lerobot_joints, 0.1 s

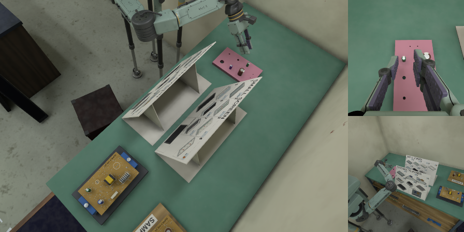R joints -57 103 -81 93 64 -81 -113, 111 675 123, 7 67 -74, 99 -10 1, 29. Torso joints 595. Base. Camera 877 794 925, -33 -21 -92, -60 80 3
{"j1.pos": -56.6, "j2.pos": 102.8, "j3.pos": -81.3, "j4.pos": 93.0, "j5.pos": 64.3, "j6.pos": -81.2, "j7.pos": -112.6, "grip.pos": 24, "t1.pos": 594.8, "forward.pos": 0.0, "left.pos": 0.0, "turn_left.pos": 0.0}

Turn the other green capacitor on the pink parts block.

{"j1.pos": -58.3, "j2.pos": 100.4, "j3.pos": -82.6, "j4.pos": 88.5, "j5.pos": 63.3, "j6.pos": -77.0, "j7.pos": -117.6, "grip.pos": 24, "t1.pos": 594.8, "forward.pos": 0.1, "left.pos": 0.1, "turn_left.pos": 0.0}
